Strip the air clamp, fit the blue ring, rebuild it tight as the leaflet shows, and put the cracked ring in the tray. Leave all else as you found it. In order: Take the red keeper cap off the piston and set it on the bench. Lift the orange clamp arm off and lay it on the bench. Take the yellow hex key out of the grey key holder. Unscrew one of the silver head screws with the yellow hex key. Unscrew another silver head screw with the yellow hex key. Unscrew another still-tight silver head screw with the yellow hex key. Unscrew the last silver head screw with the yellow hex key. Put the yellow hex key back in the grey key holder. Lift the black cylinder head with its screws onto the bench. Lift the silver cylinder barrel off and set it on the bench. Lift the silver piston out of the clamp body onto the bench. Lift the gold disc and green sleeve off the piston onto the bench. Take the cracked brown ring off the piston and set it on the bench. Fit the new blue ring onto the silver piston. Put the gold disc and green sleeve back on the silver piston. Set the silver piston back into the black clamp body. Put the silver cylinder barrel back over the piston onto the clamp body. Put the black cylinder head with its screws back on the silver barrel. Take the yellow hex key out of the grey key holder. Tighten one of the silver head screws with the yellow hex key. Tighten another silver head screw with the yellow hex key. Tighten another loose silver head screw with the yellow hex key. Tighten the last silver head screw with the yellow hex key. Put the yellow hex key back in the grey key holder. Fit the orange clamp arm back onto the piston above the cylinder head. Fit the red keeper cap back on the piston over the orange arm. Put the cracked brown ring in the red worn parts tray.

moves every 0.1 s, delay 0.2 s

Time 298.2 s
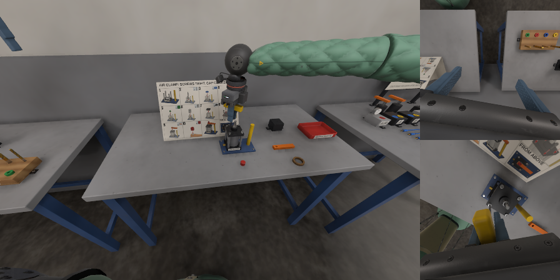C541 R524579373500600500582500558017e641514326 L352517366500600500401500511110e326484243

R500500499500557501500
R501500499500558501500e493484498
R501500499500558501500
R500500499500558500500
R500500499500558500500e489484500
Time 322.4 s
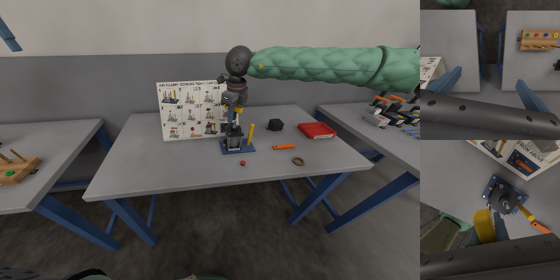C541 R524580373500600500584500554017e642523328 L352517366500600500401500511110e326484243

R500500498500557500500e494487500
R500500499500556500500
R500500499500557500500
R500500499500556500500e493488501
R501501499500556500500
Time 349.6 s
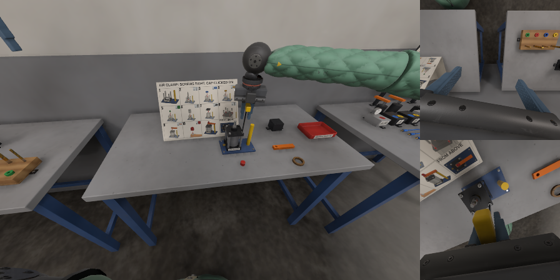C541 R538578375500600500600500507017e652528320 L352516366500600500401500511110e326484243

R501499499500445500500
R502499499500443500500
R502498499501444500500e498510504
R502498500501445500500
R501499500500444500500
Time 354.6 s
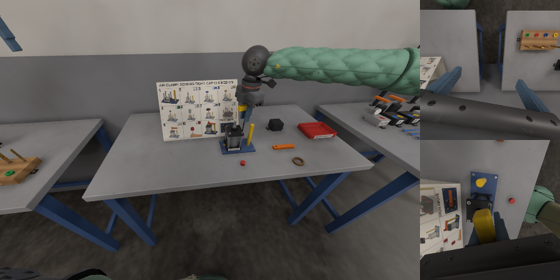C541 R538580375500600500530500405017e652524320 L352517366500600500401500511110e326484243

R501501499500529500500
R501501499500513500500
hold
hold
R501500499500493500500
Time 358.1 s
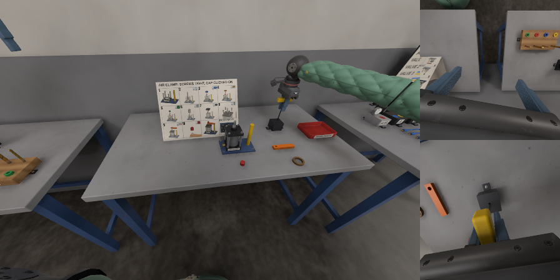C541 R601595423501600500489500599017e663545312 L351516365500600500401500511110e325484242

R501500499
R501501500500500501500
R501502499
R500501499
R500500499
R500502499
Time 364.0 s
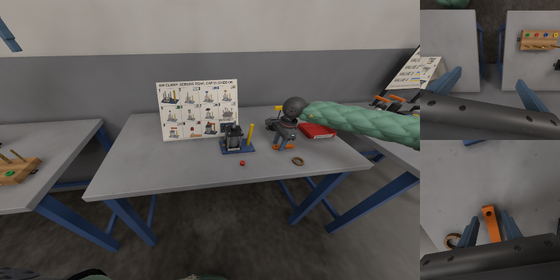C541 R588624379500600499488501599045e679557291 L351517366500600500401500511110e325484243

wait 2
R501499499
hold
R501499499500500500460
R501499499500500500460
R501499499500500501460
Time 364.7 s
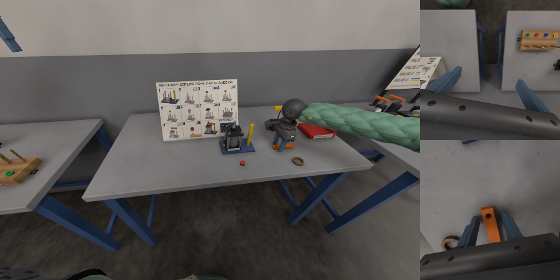C541 R588625379500600499488501599034e678558292 L351517366500600500401500511110e325484243

R501499499501500501476
hold
R501499499500500500500
R500495499
R500488499
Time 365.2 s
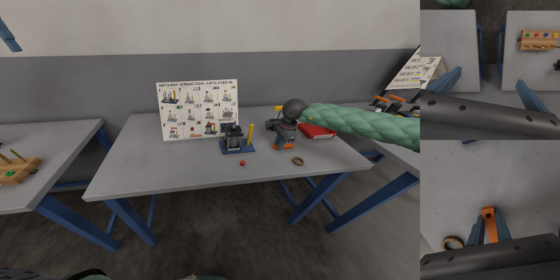C541 R588625379500600500488500599021e679558291 L351517366500600500401500511110e325484243

R497476497
R490463494e496485507 Le502498508
R479457491
R467458487
R460464484
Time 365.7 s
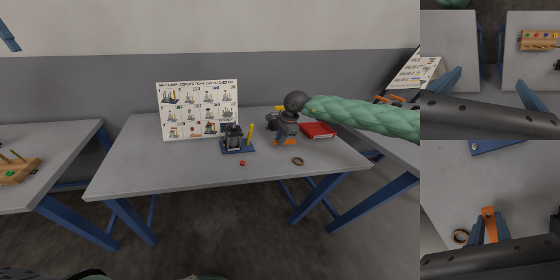C541 R583611377500600500488500599021e678552293 L351516366500600500401500511110e325484243

R456468485
R454470489e476485532
R454472495e472484535
R453470502e469484537
R454471509e465485538
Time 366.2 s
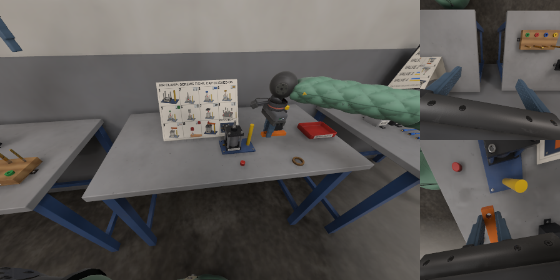C541 R557593372500600500488500599021e668544307 L351517366500600500401500511110e325484243

R456472515
R456474519
R463482518501500500500
R473495513
R485502507
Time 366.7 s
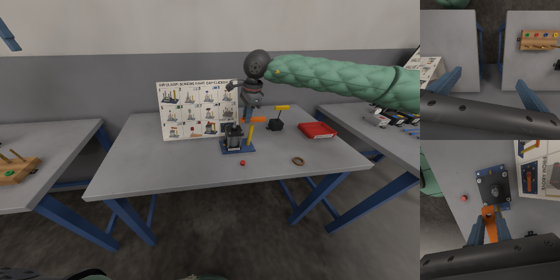C541 R537582380500600500488500599021e650536324 L351517366500600500401500511110e326484243

R495502502
hold
hold
hold
hold
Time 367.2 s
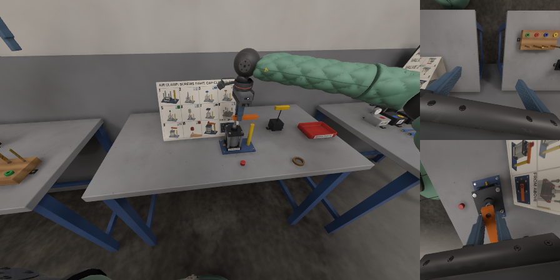C541 R533583382500600500488500599021e646537327 L352516365500600500401500511110e326484243

R500500499500499500500
R500502499
R501506499500499500500
R501509499
R501511499
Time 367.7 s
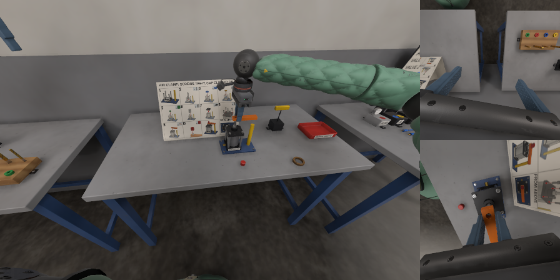C541 R532585382500600500487500599021e647538328 L352516365500600500401500511110e326484243

R501512499
R501510499
R501507499
R501503499
hold
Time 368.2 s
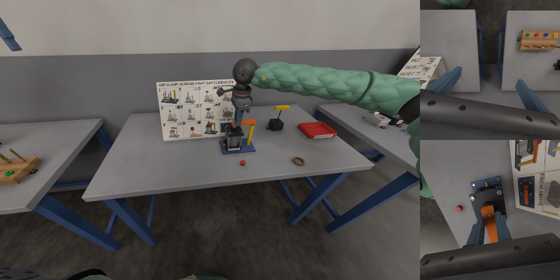C541 R532590382500600500486500599021e647541328 L352516365500600500401500511110e326484243

hold
R501499499500500500524
Re496498503
hold
hold
R501493498
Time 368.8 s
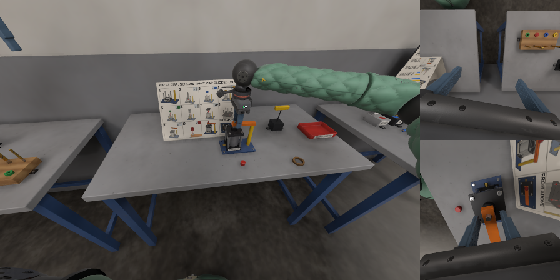C541 R532591382500600500487500599045e647540328 L352517365500600500401500511110e326484243

R501484498
R502476492
R504474480
R508483468
R511500459
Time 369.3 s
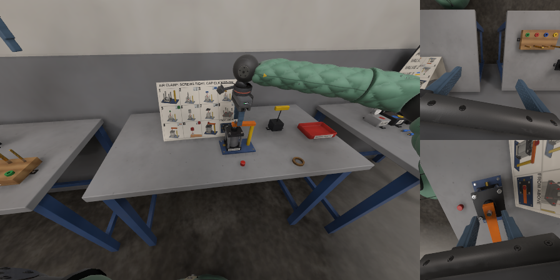C541 R533583378500600500486500599045e648537326 L352517365500600500401500511110e326484243

R511517457500501500500e516509487
R510528459e515513488
R508535465e512518491
R506542472e509522494
R505545480
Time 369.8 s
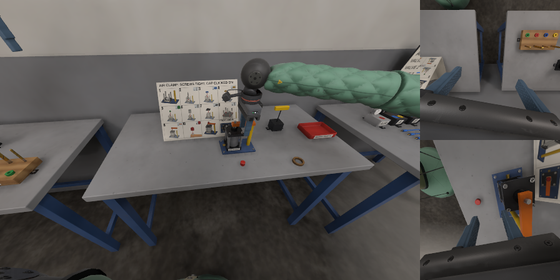C541 R537590360500600501487499599045e657541319 L352516366500600500401500511110e326484243

R503545487
R502539492
R501531496
R501518498
R501507499
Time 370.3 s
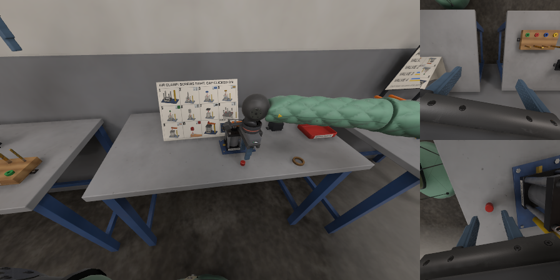C541 R539613352500600500487500599045e659552317 L351516366500600500401500511110e326484243

hold
hold
hold
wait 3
R500498500
hold
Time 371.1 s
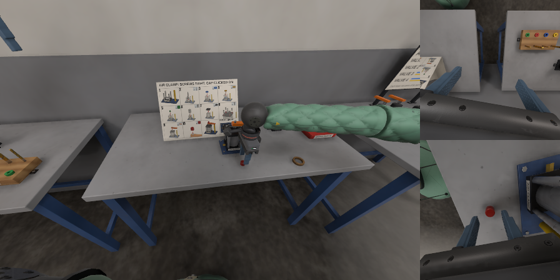C541 R539616352500600500487500599045e660554317 L351516366500600500401500511110e326484243

hold
hold
R501508498
R502516498e498506502
R502518498
R501514499
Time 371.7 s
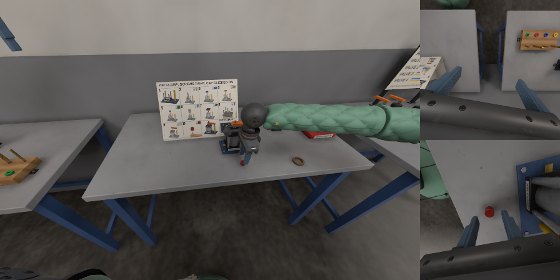C541 R539619352500600500487500599045e659555317 L351516366500600500401500511110e326484243

R500510499
R501505499
R501501499
hold
hold
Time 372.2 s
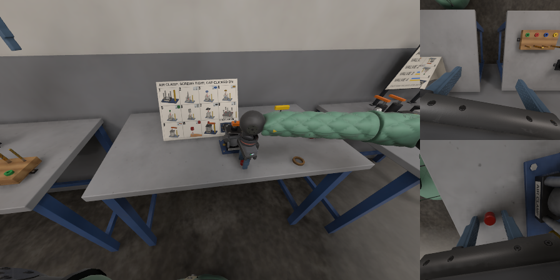C541 R539624352500600500487500599045e659557317 L351516366500600500401500511110e326484243

hold
R501499499500500500460
R501499499500500500460
R500499499500500500460
R500498499500500500476
hold
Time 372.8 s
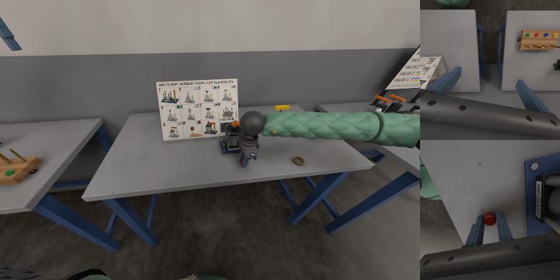C541 R539624352500600500487500599021e659557317 L351516366500600500401500511110e326484243

hold
R501495499
R501488499
R501477500
R500464501
R499455503
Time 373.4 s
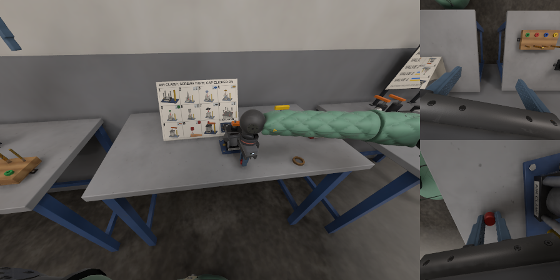C541 R539620353500600500487500599021e659555317 L351516366500600500401500511110e326484243

R498450508e494475505
R497452514e492476507
R494454520e488476510
R492458527
R490464534
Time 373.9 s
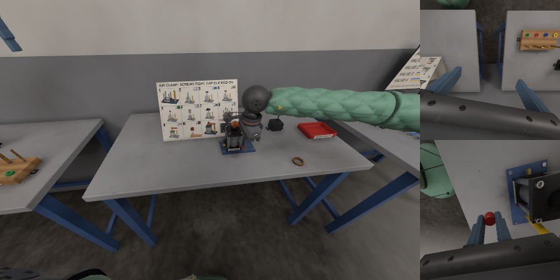C541 R537596359500600500487500599021e657543320 L351517366500600500401500511110e326484243

R489470538
R489475539
R491484533
R493496524
R497503513
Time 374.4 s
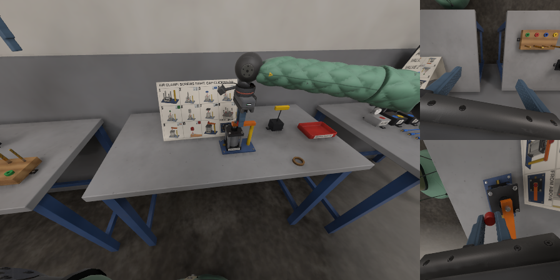C541 R532582376500600499487501599021e646536327 L352517366500600500401500511110e326484243

R499502505
hold
hold
R501499498
hold
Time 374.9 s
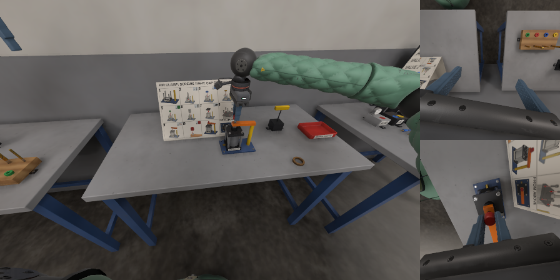C541 R530583382500600500487500599021e644537329 L352516365500600500401500511110e326484243

hold
hold
R501499498
hold
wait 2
R501500499
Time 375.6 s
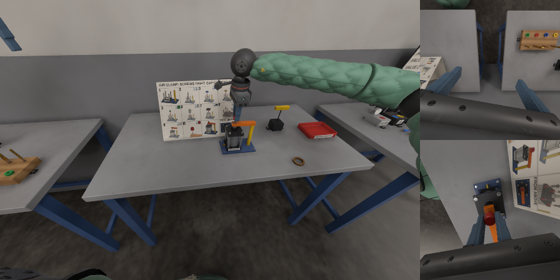C541 R530583382500600500487500599021e645537329 L352516365500600500401500511110e326484243

R502501499
R502505499
R501508499
R501510499e497504503
R501509499
R501506499
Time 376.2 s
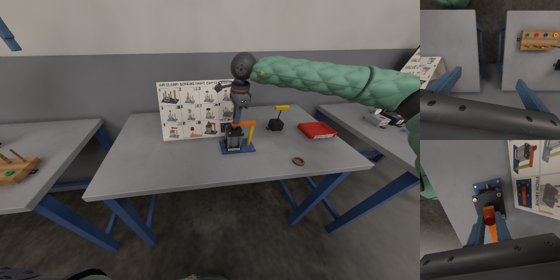C541 R530587382500600500487500599021e645538329 L352516365500600500401500511110e326484243

hold
hold
hold
R501496499
R501490499
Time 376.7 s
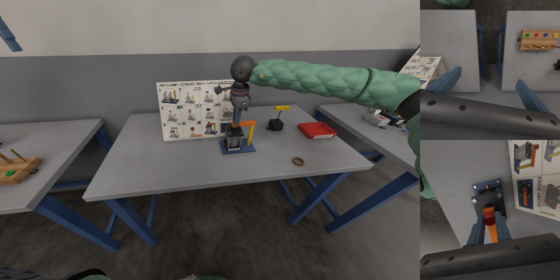C541 R530588382500600500487500599021e645539329 L352517366500600500401500511110e326484243

R501489499
hold
hold
hold
hold
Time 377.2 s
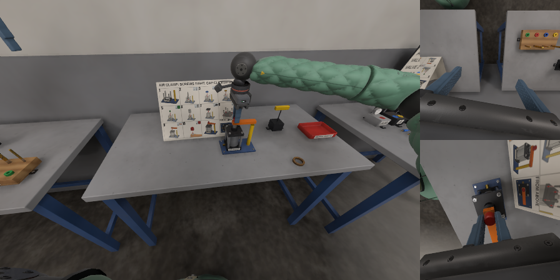C541 R530585382500600500487500599021e645538329 L352516365500600500401500511110e326484243

R501502499
R501506499
R501504499
hold
hold
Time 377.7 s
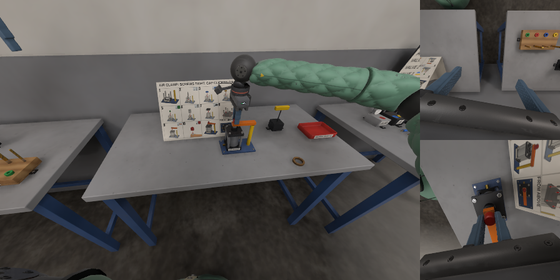C541 R530588382500600500487500599021e645539329 L352517365500600500401500511110e326484243

hold
R501499499500500500540
R501499499500500500540
R501499498500500500540
R500499498501500500532
hold
R501498499
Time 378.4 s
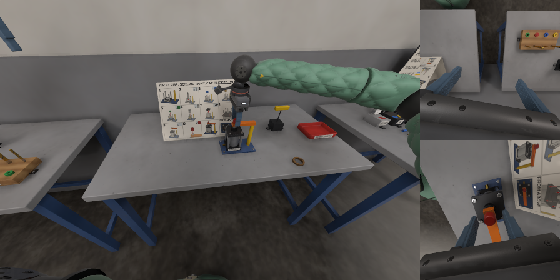C541 R530588382500600500487500599061e645539329 L352517365500600500401500511110e326484243

hold
hold
R501497499
R501489499
R503480498
R515476493
